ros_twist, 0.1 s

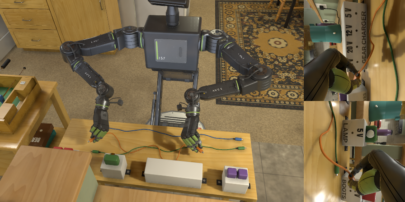R 561 -291 71, 47 -53 -70, 77 63 4, 2, tips 13 35 124, 16 59 126, 7 45 64, -10 42 57, -21 41 52. L 549 174 72, 43 57 -70, -82 57 -5, 2, tips 13 -35 125, 16 -59 126, 7 -44 64, -10 -41 57, -22 -41 52. Base. Camera 1207 157 1047, -67 -17 -72, -18 98 -6

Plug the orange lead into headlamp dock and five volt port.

right_twist: {linear: {x: 0.001, y: 0.091, z: 0.004}, angular: {x: -0.02, y: -0.01, z: 0.65}}
right_gripper: {position: 0.000}
right_thumb: {thumb_x: 0.000, thumb_y: 0.000, thumb_z: 0.000}
right_index: {index_x: 0.000, index_y: 0.000, index_z: 0.000}
right_middle: {middle_x: 0.000, middle_y: 0.000, middle_z: 0.000}
right_ring: {ring_x: 0.000, ring_y: 0.000, ring_z: 0.000}
right_little: {little_x: 0.000, little_y: 0.000, little_z: 0.000}
left_twist: {linear: {x: -0.003, y: -0.145, z: 0.006}, angular: {x: 0.02, y: 0.02, z: -0.68}}
left_gripper: {position: 0.000}
left_thumb: {thumb_x: 0.000, thumb_y: 0.000, thumb_z: 0.000}
left_index: {index_x: 0.000, index_y: 0.000, index_z: 0.000}
left_middle: {middle_x: 0.000, middle_y: 0.000, middle_z: 0.000}
left_ring: {ring_x: 0.000, ring_y: 0.000, ring_z: 0.000}
left_little: {little_x: 0.000, little_y: 0.000, little_z: 0.000}
cmd_vel: {linear: {x: 0.000, y: 0.000}, angular: {z: 0.00}}
